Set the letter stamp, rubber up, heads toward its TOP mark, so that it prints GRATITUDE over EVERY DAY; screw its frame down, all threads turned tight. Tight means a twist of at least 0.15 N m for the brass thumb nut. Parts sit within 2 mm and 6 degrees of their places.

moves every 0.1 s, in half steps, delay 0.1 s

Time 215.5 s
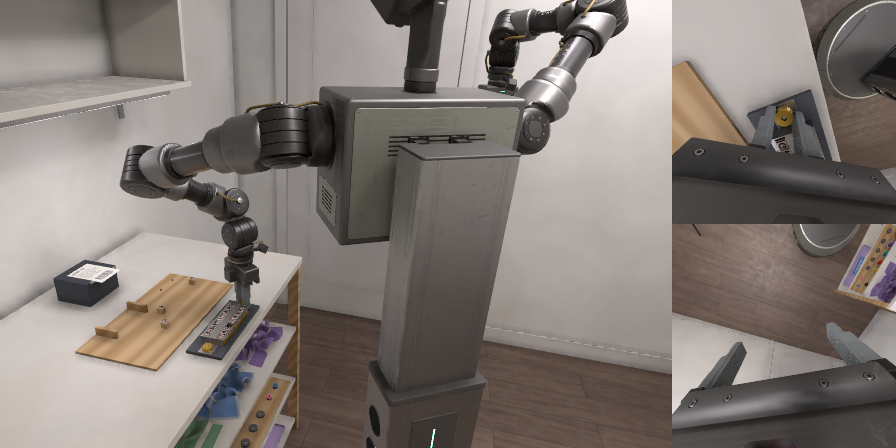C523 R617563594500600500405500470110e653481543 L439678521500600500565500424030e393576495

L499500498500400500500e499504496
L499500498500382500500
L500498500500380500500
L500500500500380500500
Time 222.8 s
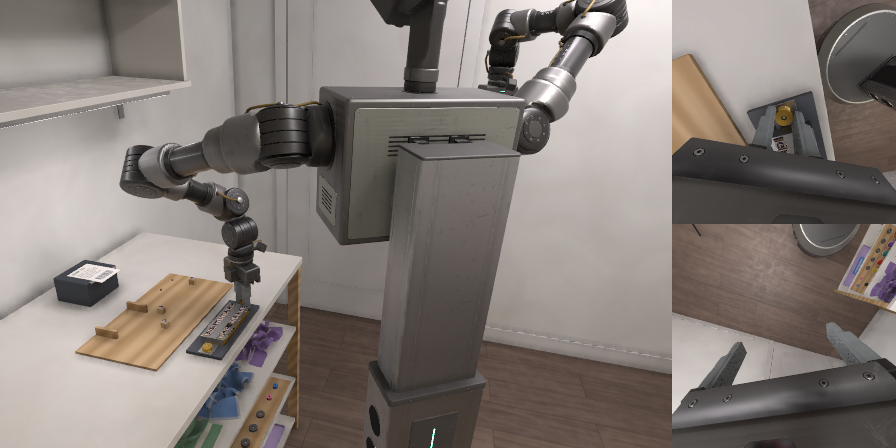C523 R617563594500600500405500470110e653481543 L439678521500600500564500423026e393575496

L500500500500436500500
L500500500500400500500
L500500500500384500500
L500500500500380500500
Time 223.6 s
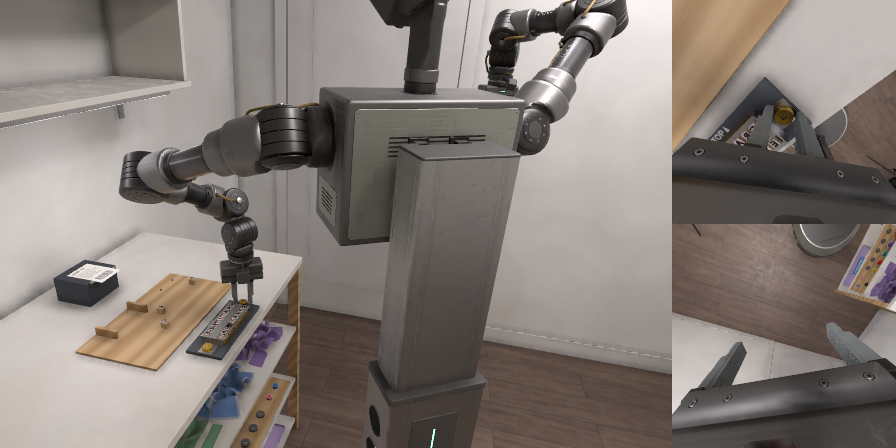C523 R617563594500600500405500470110e652481543 L439678521500600500592500539024e393578492

L500500500500564500500
L500500500500600500500
L500500500500618500500
L500500500500620500500e502486514
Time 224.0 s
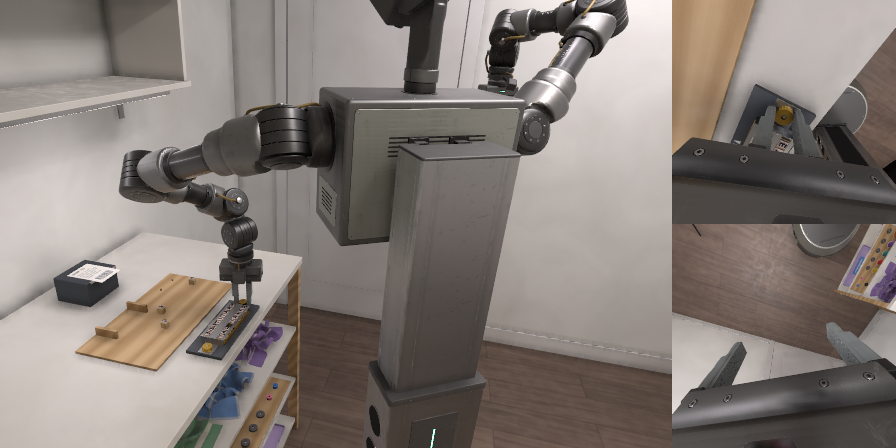C523 R617562594500600500405500470110e652481543 L439678521500600500598500481024e393577493

L500500500500620500500
L500498500500610500515
L500498500500560500505
L500498500500496500500
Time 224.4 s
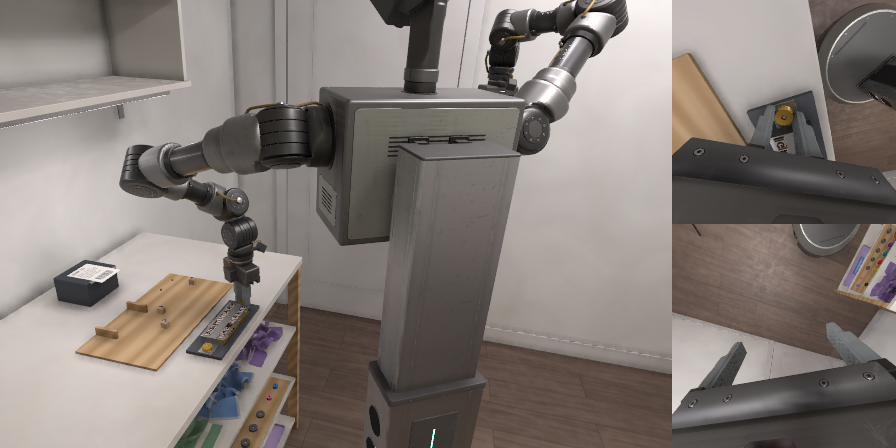C523 R617563594500600500405500470110e652481543 L438677522500600500564500424038e393575496

L502502496500436500500
L502500499500400500500
L500500500500382500500
L499500498500378500500e500506494
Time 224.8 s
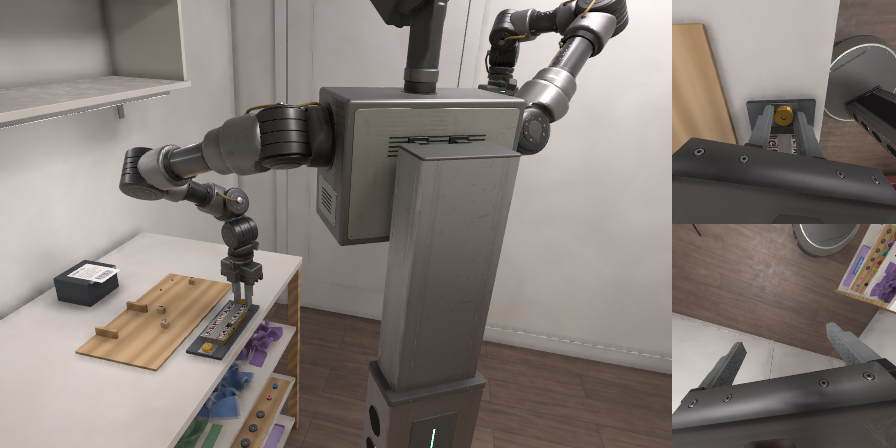C523 R617562594500600500405500470110e652481543 L439678521500600500596500471029e393577494

L497500500498378501500
L500500500500390500486
L500500500500442500500
L502500499500506500500
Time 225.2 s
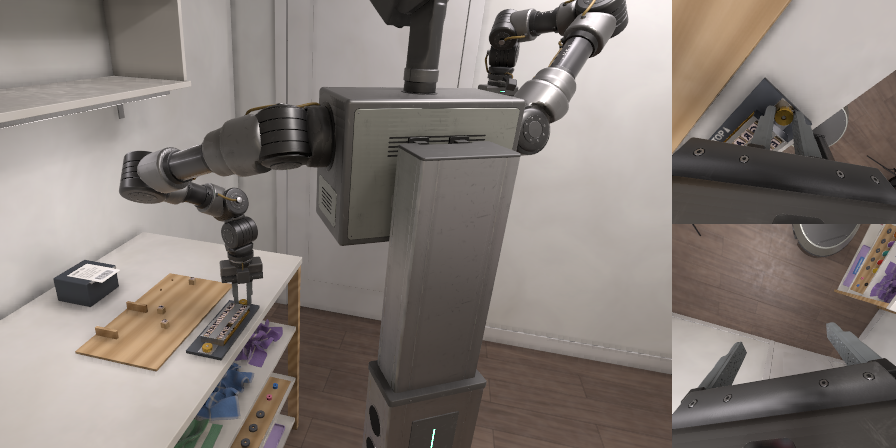C523 R617563594500600500405500470110e652481543 L439678521500600500592500539024e393578492

L502500499500564500500
L502500499500600500500
L500500500500618500500
L500500500500622500500e500486513
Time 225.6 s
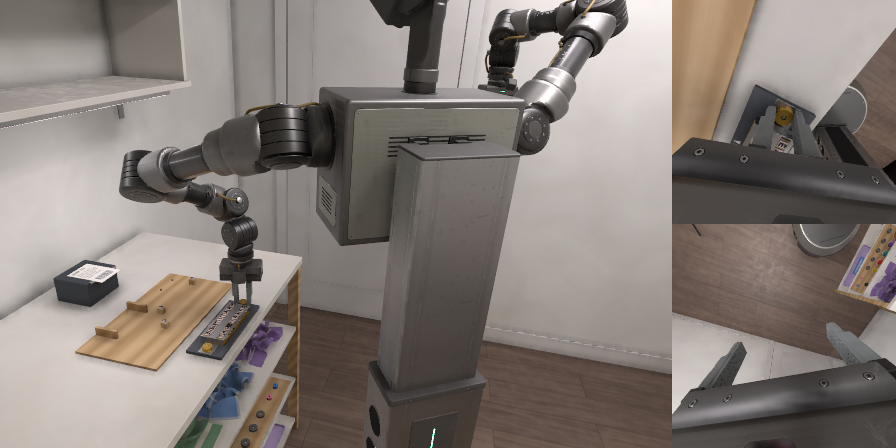C523 R617563594500600500405500470110e652481543 L439678521500600500598500481023e393577494

L500500500500620500500
L499500498500612500514
L499500498500558500506
L499500498500494500500
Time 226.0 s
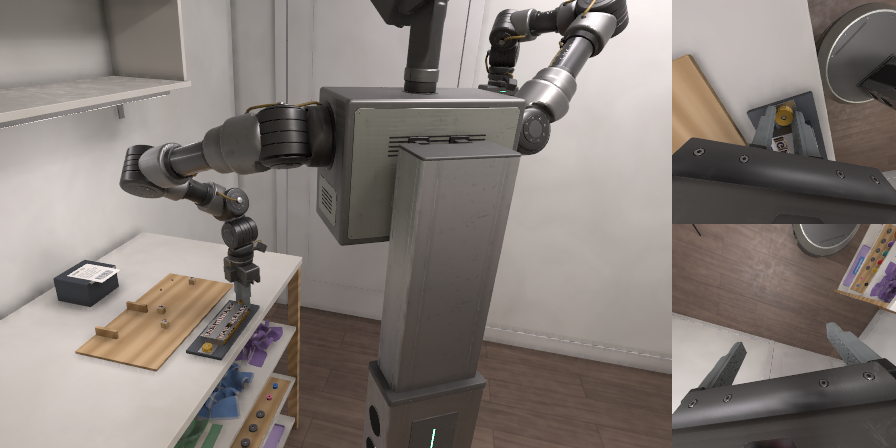C523 R617563594500600500405500470110e652481543 L439678521500600500564500423027e393575495

L500500500500436500500
L500500497500400500500
L500498500500384500500e500506494
L500500500500380500500
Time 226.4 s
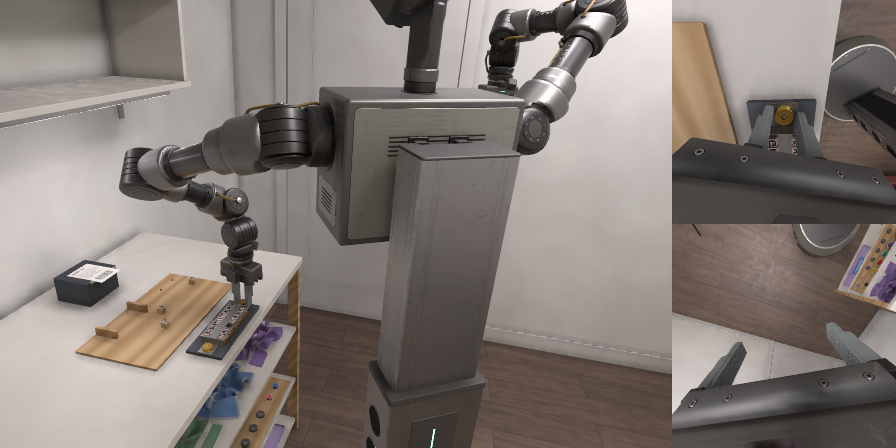C523 R617563594500600500405500470110e652481543 L439678521500600500596500472029e393577494

L501500502500380500500
L500500500498390501486
L500500500500442500500
L500500500500504500500
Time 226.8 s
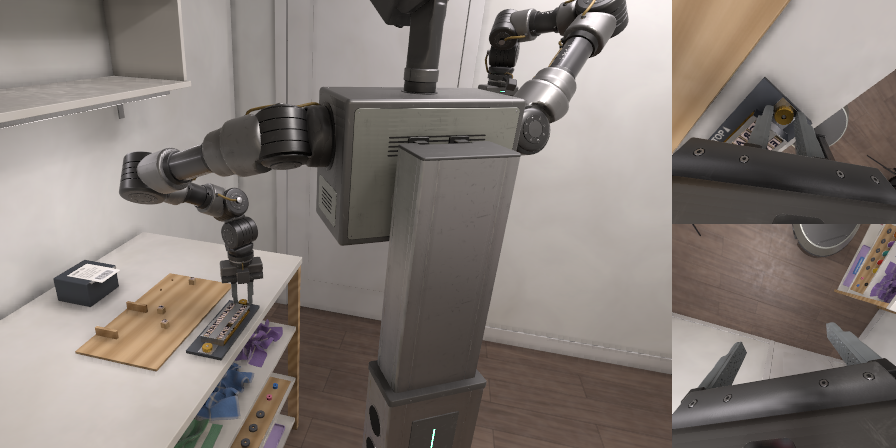C523 R617563594500600500405500470110e652481543 L439678521500600500592500538029e393579492

L499500498500564500500
L502500499500600500500e500488513
L502500499500618500500
L500500500500620500500
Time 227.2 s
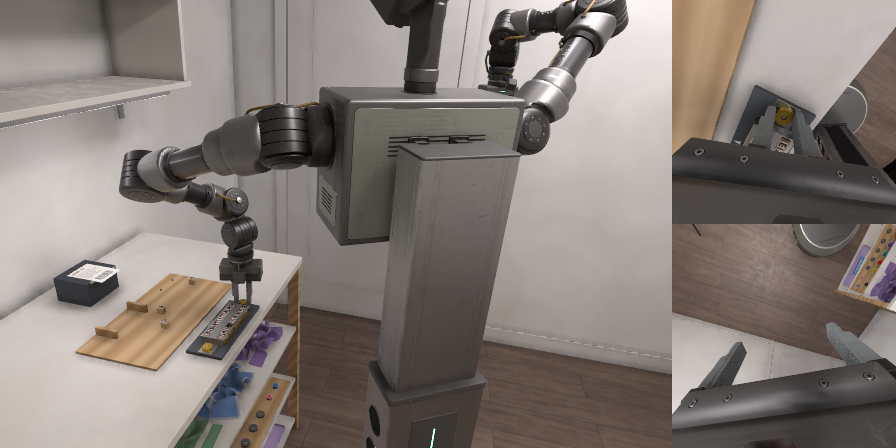C523 R617563594500600500405500470110e652481543 L439678521500600500598500482024e393577494

L500500500500620500500
L499500498500612500500
L499500498500574500500
L499500498500532500500
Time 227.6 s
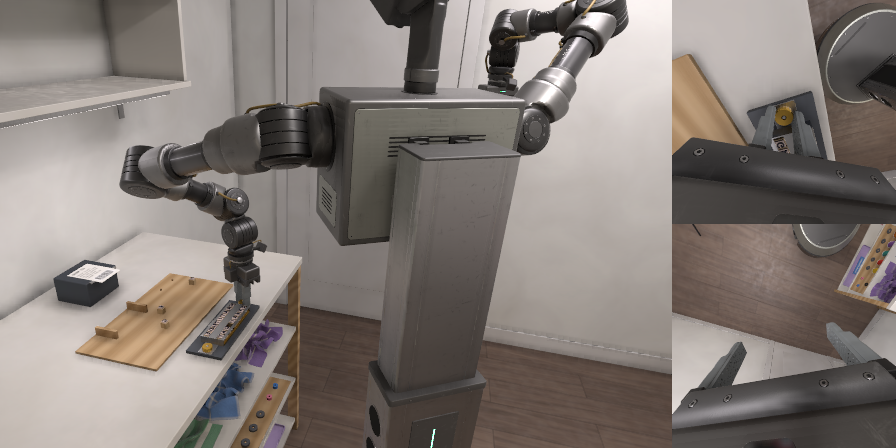C523 R617563594500600500405500470110e652481543 L439678521500600500562500421024e393576495

hold
hold
L499500498500484500514
L500500500500462500505
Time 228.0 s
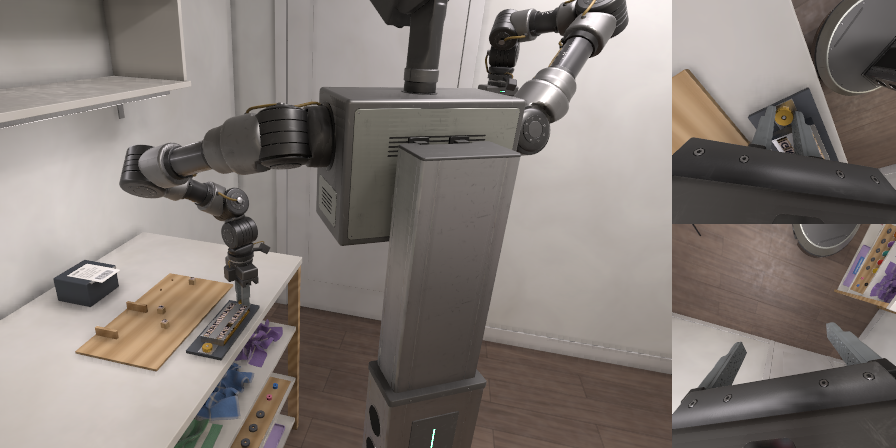C523 R617563594500600500405500470110e652481543 L439678521500600500562500422024e393576495

L500500500500430500500e500500500
L502500499500400500500
L500498500500384500500
L500500500498380501500
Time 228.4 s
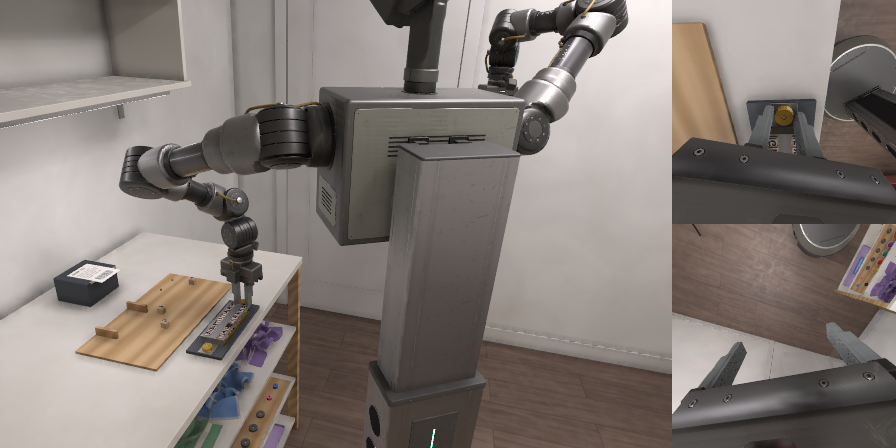C523 R617563594500600500405500470110e652481543 L439678521500600500596500471029e393577494

L500500500498378501500
L500500500500388500486
L499500498500442500500
L500500500500504500500
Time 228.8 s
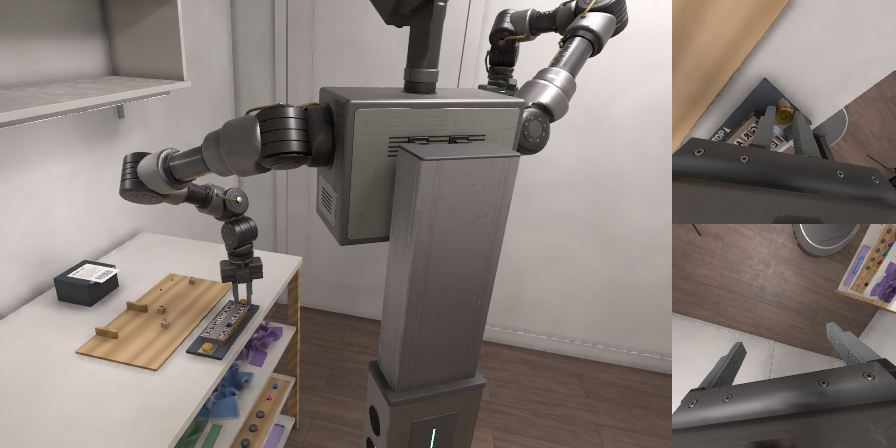C523 R617563594500600500405500470110e652481543 L439678521500600500592500539023e393579492

L500500500500564500500e501490510
L500500500500600500500
L500500500500618500500
L500500500500620500500
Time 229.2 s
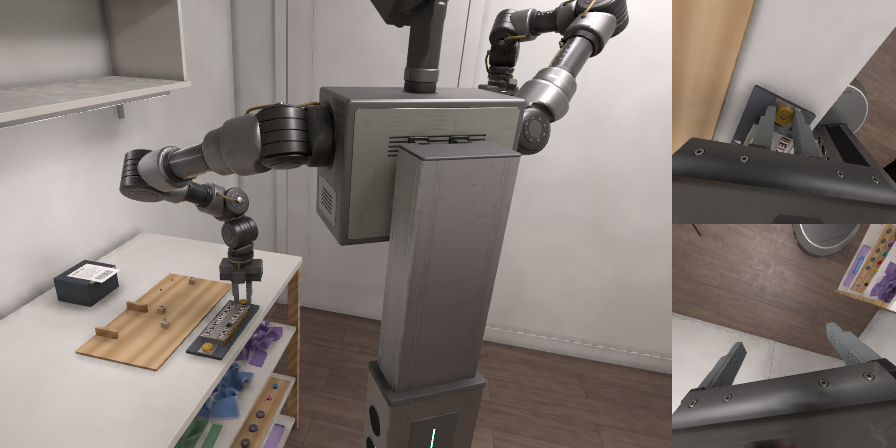C523 R617563594500600500405500470110e652481543 L439678521500600500598500481023e393577494

L500500500500620500500
L500500500500610500515e499488511
L500500500500556500506
L500500500500496500500
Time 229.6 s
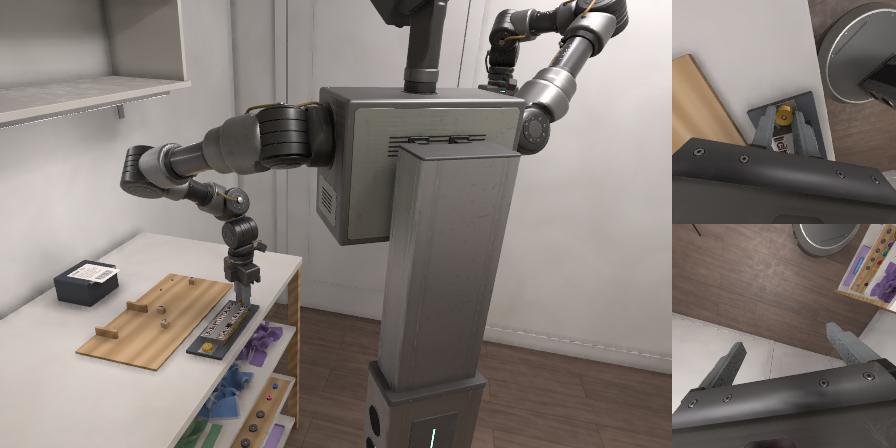C523 R617563594500600500405500470110e652481543 L439678522500600500565500424035e393575496

L500500497500436500500
L499500498500400500500
L500500500500382500500
L500500500500380500500e499506493
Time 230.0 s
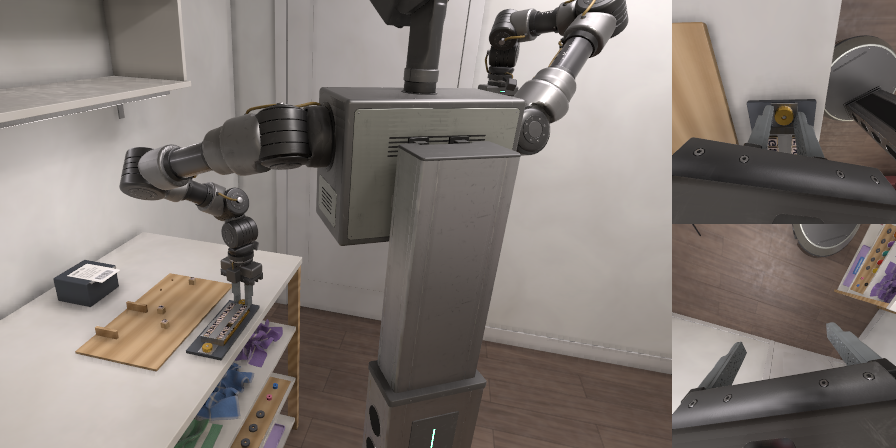C523 R617562594500600500405500470110e652481543 L439678521500600500596500471029e393577494

L500500500500378500500
L500500500500390500486
L499500498500444500500
L500500500501506502500
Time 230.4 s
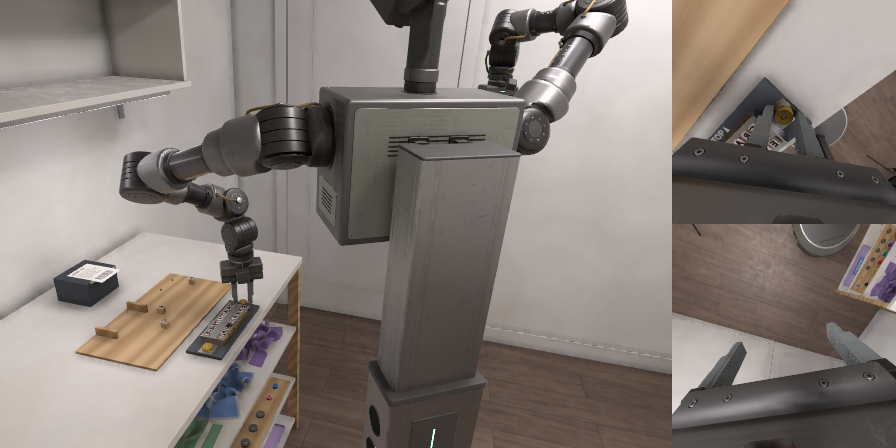C523 R617563594500600500405500470110e652481543 L439678521500600500592500539029e393579492

L500500500500564500500
L500500500500600500500
L500500500500616500500e500486513
L500500500500620500500
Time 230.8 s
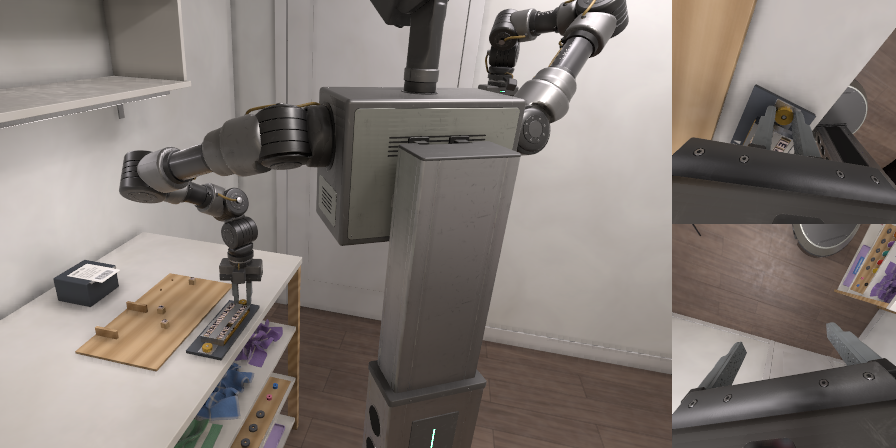C523 R617563594500600500405500470110e652481543 L439678521500600500598500482024e393577494

L500500500500620500500
L500500500500610500515
L500500500500558500505
L500500500500496500500
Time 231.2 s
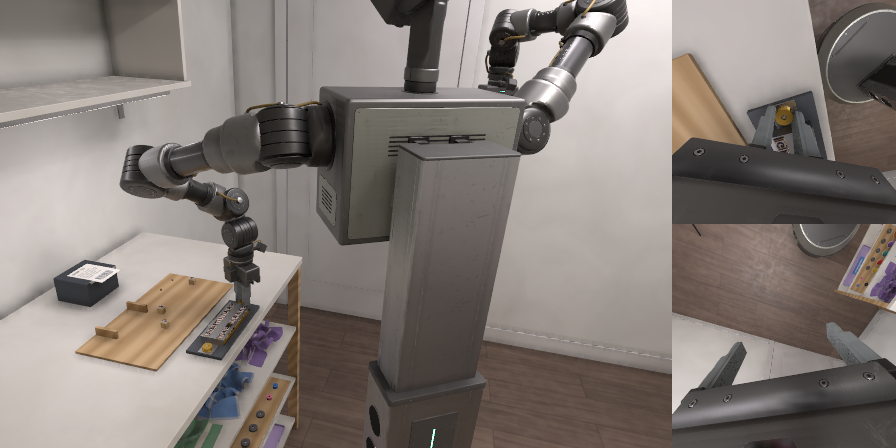C523 R617563594500600500405500470110e653481543 L439678521500600500564500424031e393575495

L500500500500436500500
L500500497500400500500
L499500498500382500500e499506493
L500500500500380500500
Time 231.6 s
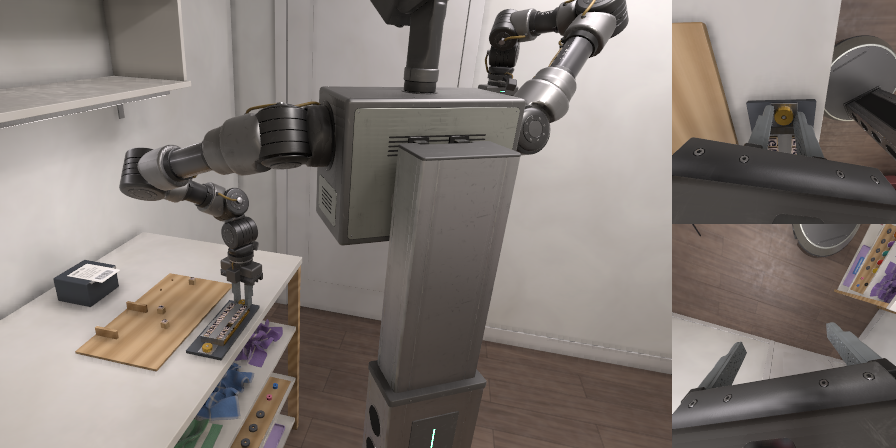C523 R617563594500600500405500470110e652481543 L439678521500600500596500471029e393577494

L500500500500378500500
L500500500500390500486
L500500500500442500500
L500498500500504500500
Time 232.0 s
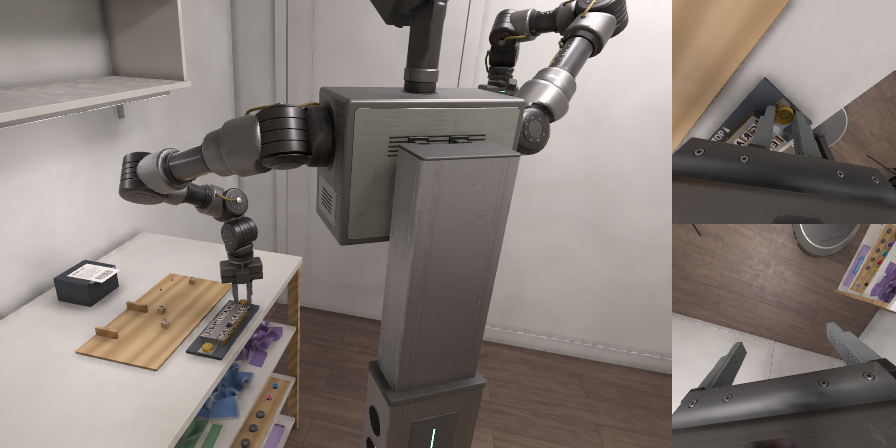C523 R617563594500600500405500470110e652481543 L439678521500600500592500538024e393579492

L500498500500564500500
L500498500500600500500
L500498500500618500500e500484516
L500498500501620502500
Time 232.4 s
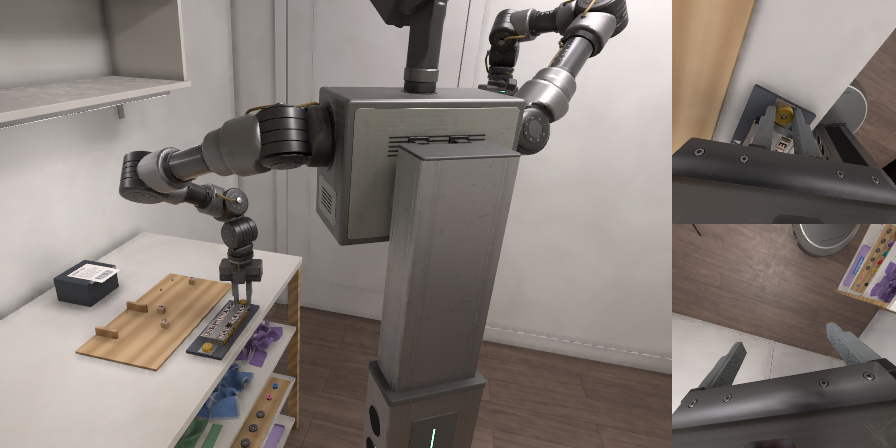C523 R617563594500600500405500470110e652481543 L439678521500600500598500481023e393577494

L500498500501620502500
L500498500500610500514
L500498500500558500506
L500498500500496500500
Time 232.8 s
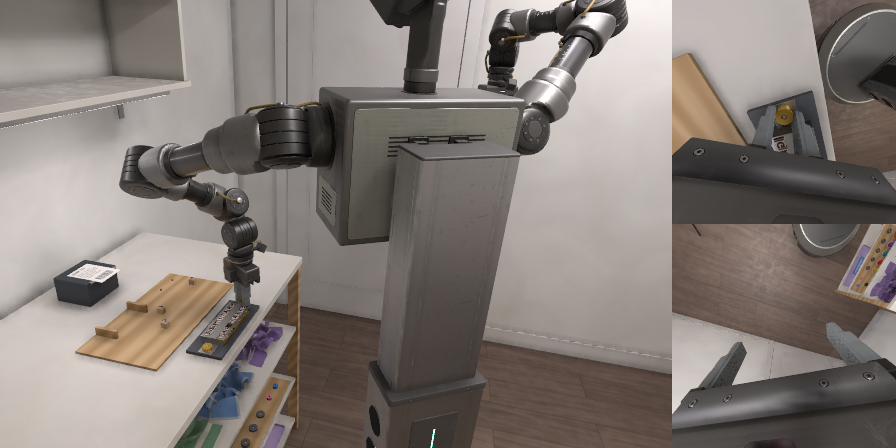C523 R617563594500600500405500470110e652481543 L438678521500600500565500424024e393576495

L500498500500436500500
L500500497500400500500
L500502500500382500500e500508494
L500502500500380500500
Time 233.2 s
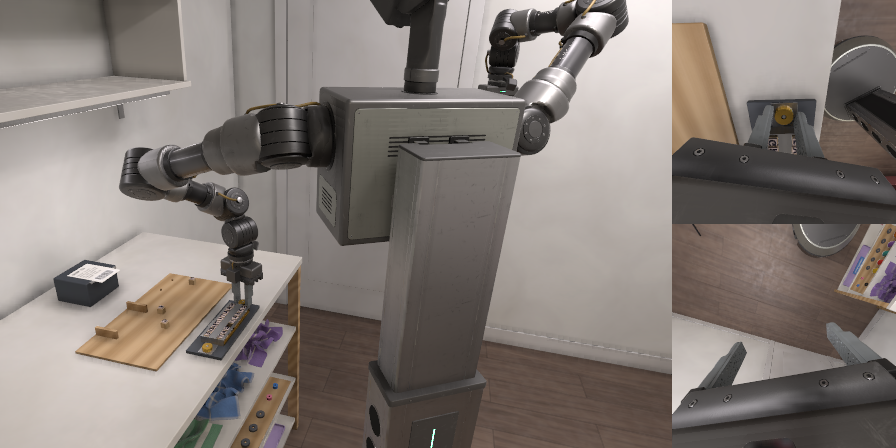C523 R617563594500600500405500470110e652481543 L439678521500600500596500471029e393577494

L500500500500380500500
L500500500500390500486
L502500499500440500500
L502500499500504500500
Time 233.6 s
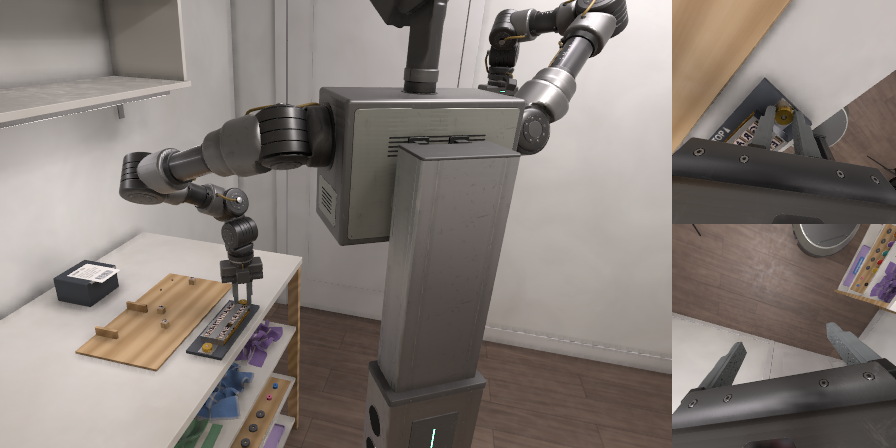C523 R617563594500600500405500470110e652481543 L438678521500600500592500539024e393579492

L502500499500564500500
L502500499500600500500e500486513
L502500499500616500500
L500500500500620500500
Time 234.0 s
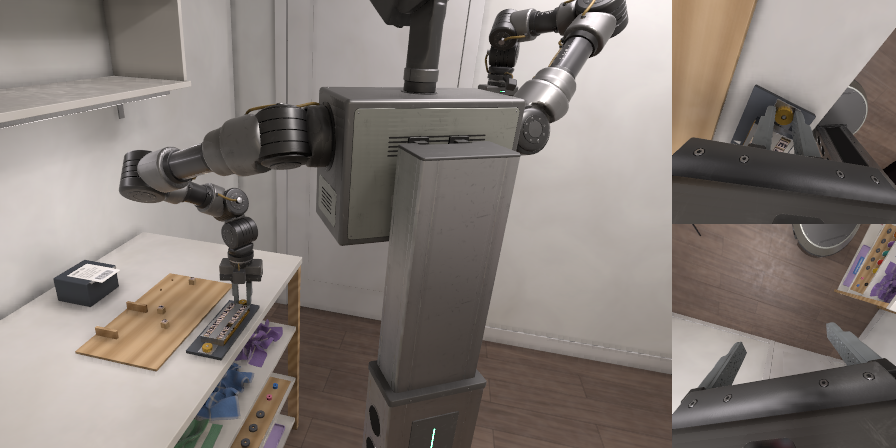C523 R617563594500600500405500470110e652481543 L439678521500600500598500482024e393577494

L500500500500622500500
L500500500498610501515
L500500500498558501505
L500500500500496500500
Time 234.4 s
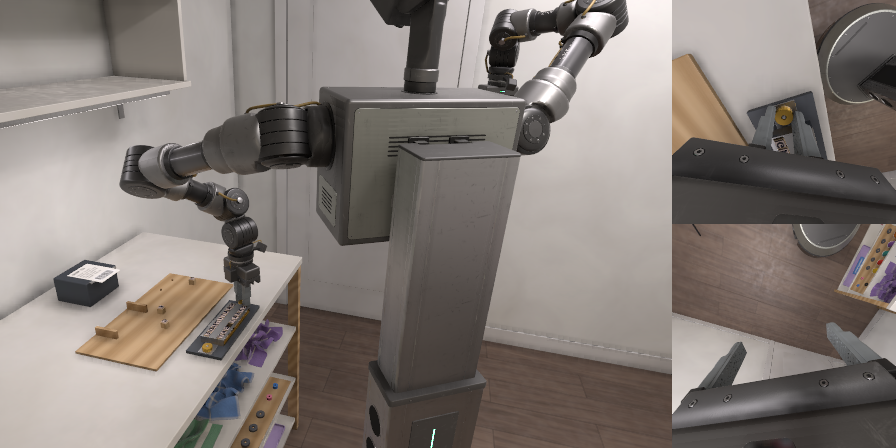C523 R617563594500600500405500470110e653481543 L439678521500600500564500424029e393576496

L500500500500436500500
L499498498500400500500
L499500498500384500500e499506493
L500500500500380500500
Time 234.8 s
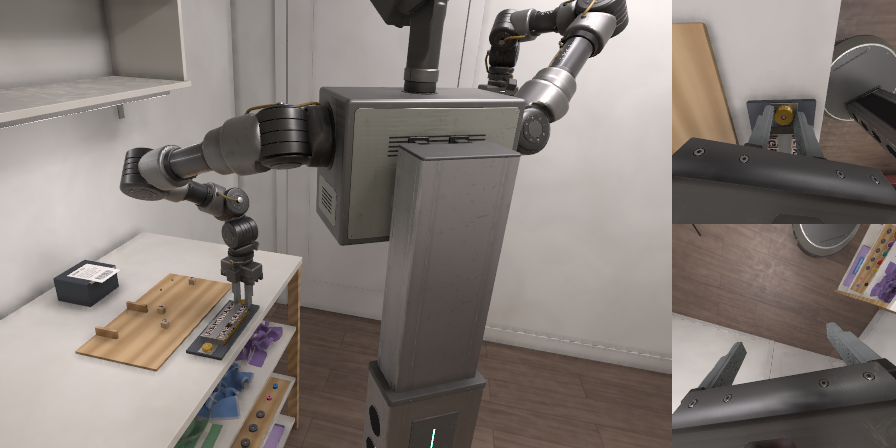C523 R617563594500600500405500470110e652481543 L439678521500600500596500471029e393577494

L500500500500378500500
L500500500500390500486
L500500500500442500500
L500500500500504500500
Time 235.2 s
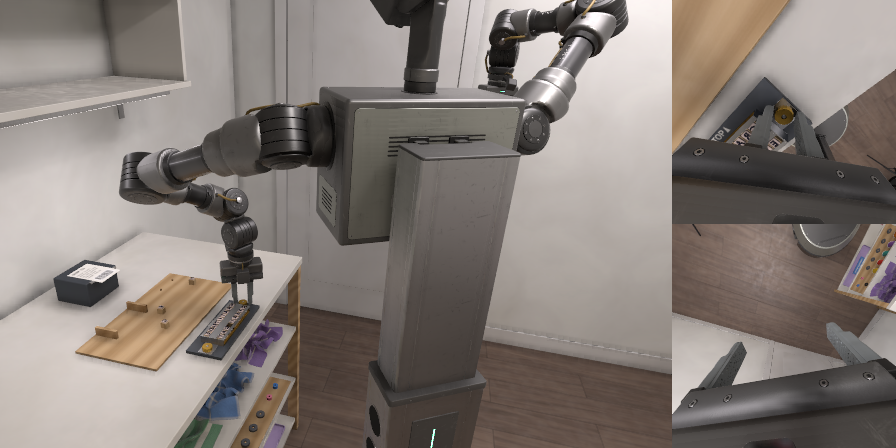C523 R617563594500600500405500470110e652481543 L438678521500600500592500539024e393579492

L502500499500564500500
L502500499500600500500e500488513
L500500500500618500500
L500500500500620500500
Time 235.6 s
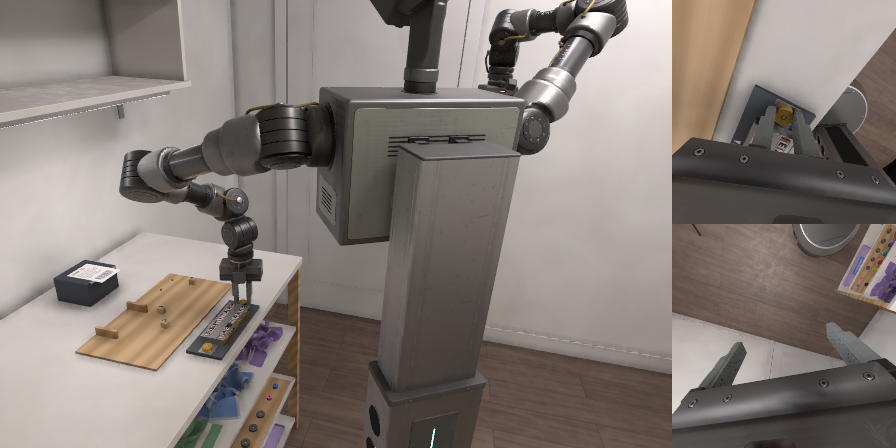C523 R617563594500600500405500470110e652481543 L439678521500600500598500482023e393577494

L500500500500620500500
L500500500500612500500
L500500500500574500500
L500500500500532500500
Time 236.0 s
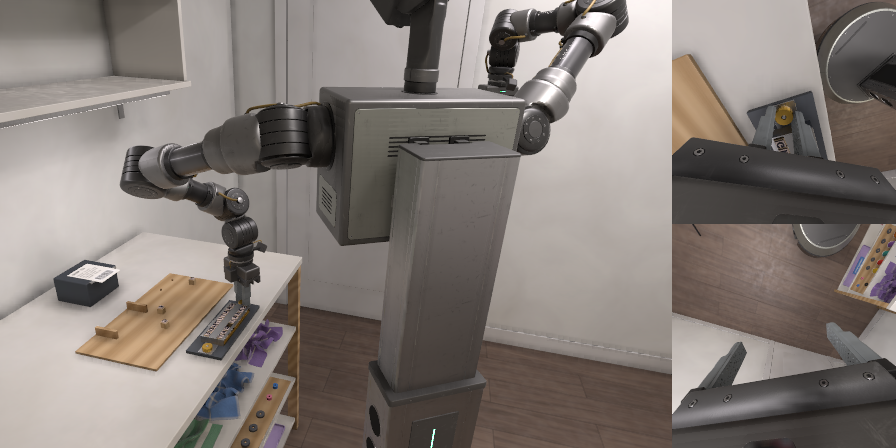C523 R617563594500600500405500470110e652481543 L439678521500600500562500421023e393576495

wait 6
L500502500
hold
hold
L500502500500484500514
L500502500500462500506e500500500
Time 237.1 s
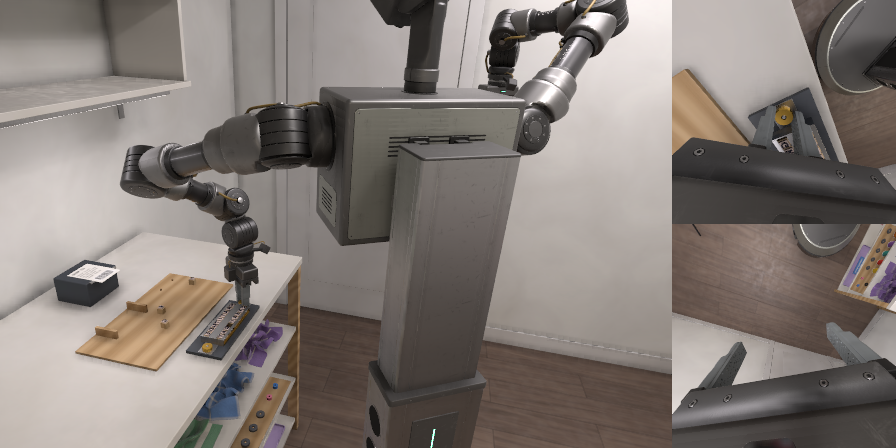C523 R617563594500600500405500470110e652481543 L439678521500600500560500420023e393576495

L499500498500428500500
L500500497500400500500
L502500499500384500500
L500500500500380500500
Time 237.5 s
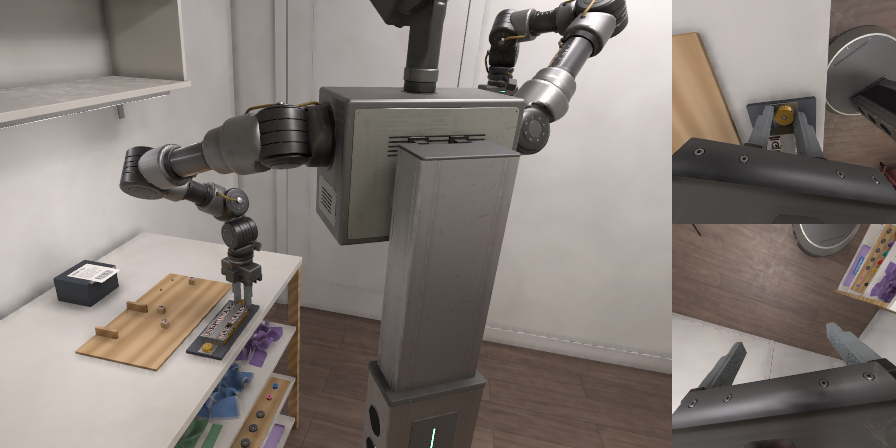C523 R617563594500600500405500470110e652481543 L439678521500600500592500462029e393577494

L498500501500380500500e499506493
L499500498500388500486
L500500500500442500500
L500500500500504500500
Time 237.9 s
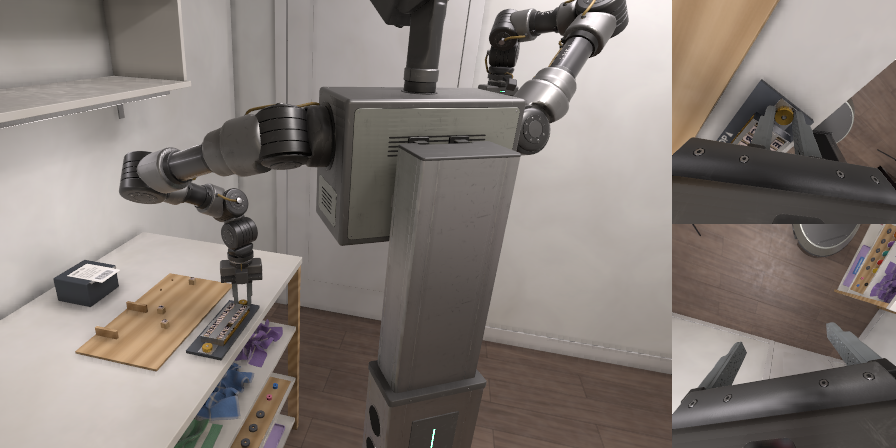C523 R617563594500600500405500470110e652481543 L439678521500600500593500537024e393579492

L500500500500564500500
L500500500500600500500
L500500500500618500500
L500500500500620500500e500488513
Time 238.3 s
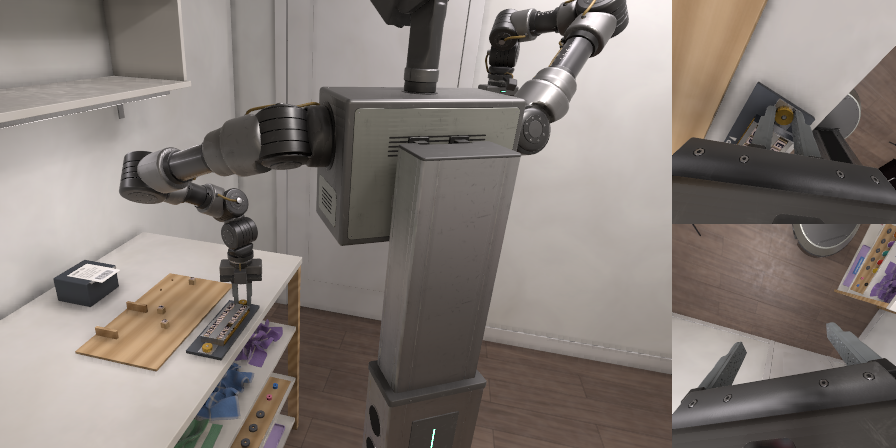C523 R617563594500600500405500470110e652481543 L439678521500600500600500492024e393578493

L500500500500620500500
L500500500500612500515
L500498500500558500505
L500498500500496500500
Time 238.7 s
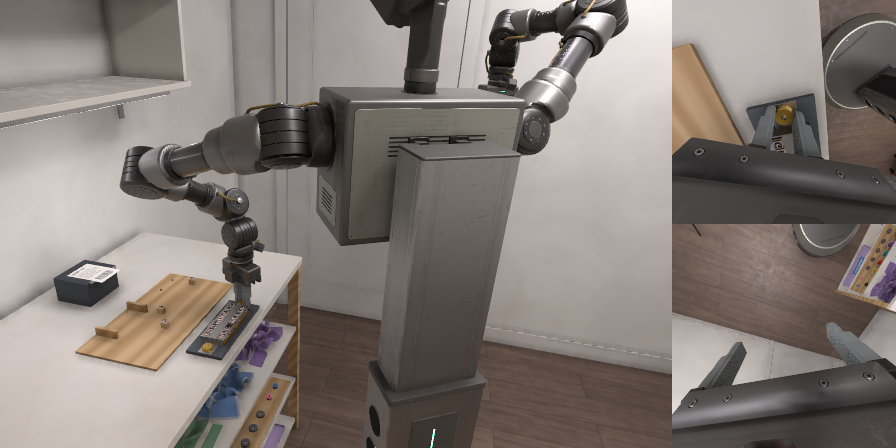C523 R617563594500600500405500470110e652481543 L439678521500600500566500424031e393576495

L502500496500436500500
L502500499500400500500e500506494
L500500497500384500500
L498500501500380500500
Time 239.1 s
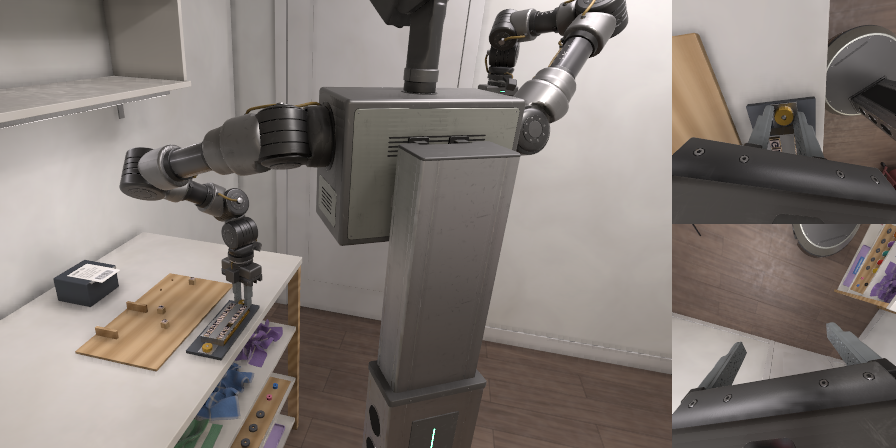C523 R617562594500600500405500470110e652481543 L439678521500600500593500462029e393577494

L500500500500380500500
L500500500500388500486
L500500500500442500500
L499500498500506500500
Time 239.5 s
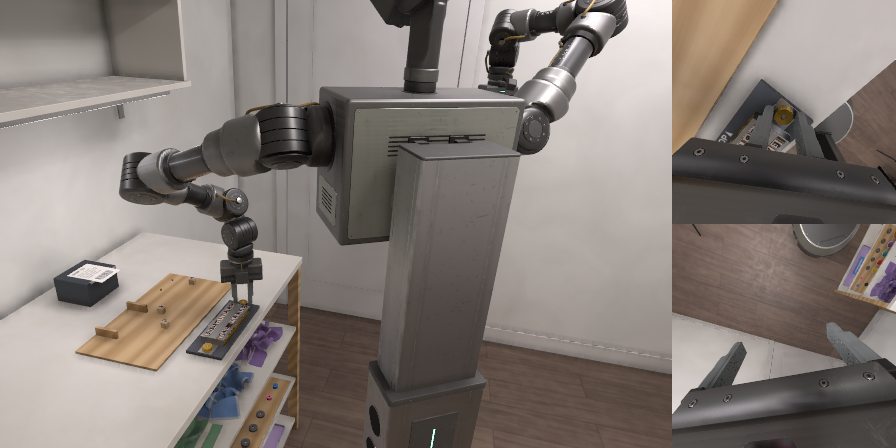C523 R617563594500600500405500470110e652481543 L438678521500600500593500538024e393579492

L500500500500564500500e500488513
L500500500500600500500
L500500500500618500500
L500500500500622500500
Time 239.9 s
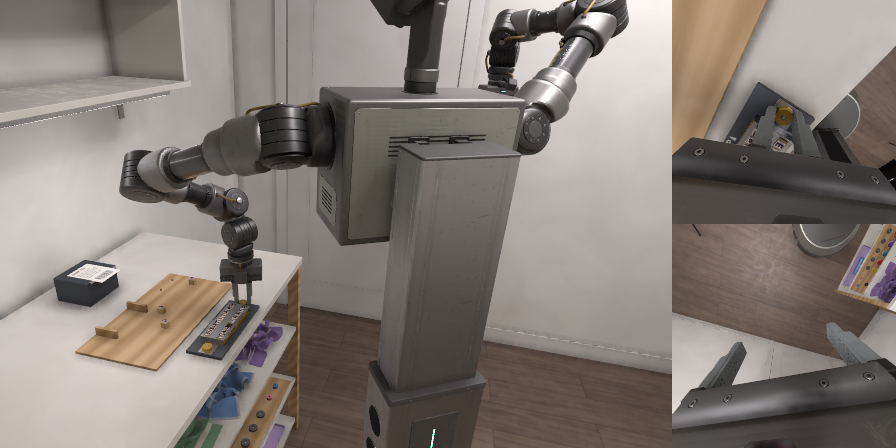C523 R617563594500600500405500470110e652481543 L439678521500600500600500492023e393577494

L499500498500620500500
L499500498500614500500
L499500498500576500500
L500500500500532500500
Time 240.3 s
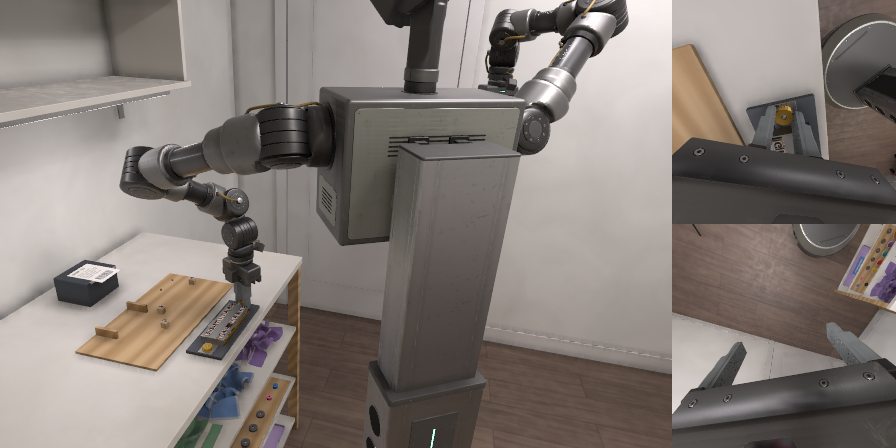C523 R617563594500600500405500470110e652481543 L439678521500600500565500424024e393576495

hold
hold
hold
L500500500500484500514
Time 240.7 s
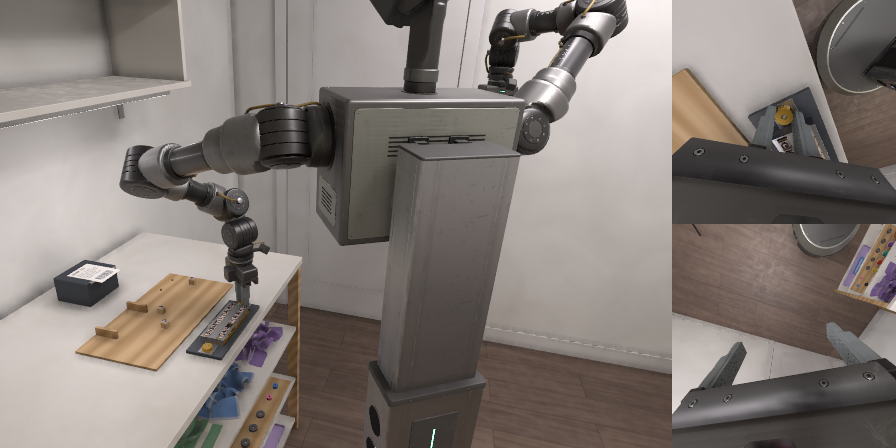C523 R617563594500600500405500470110e652481543 L438678521500600500560500420024e393576495

L500500500500464500506
L500500500500430500500e500502497
L500500500500400500500
L500500500500382500500
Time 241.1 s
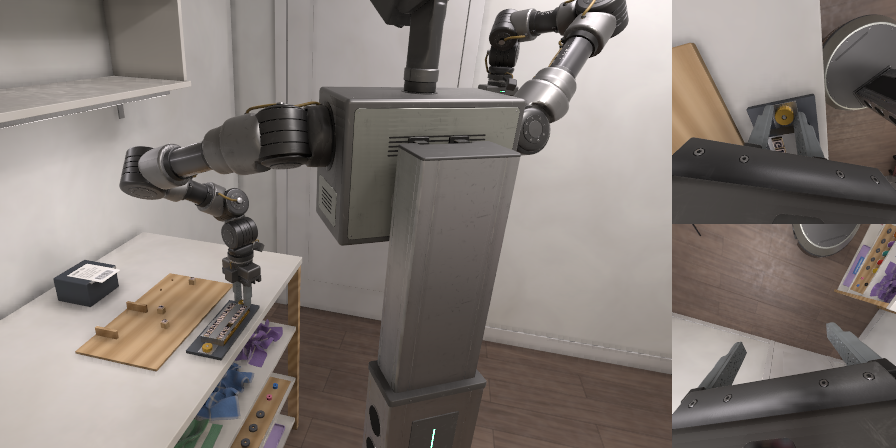C523 R617562594500600500405500470110e653481543 L439678521500600500588500452030e393576494

L500500500500388500485
L500500500500442500500
L500500500500504500500
L500500500500564500500e501492510
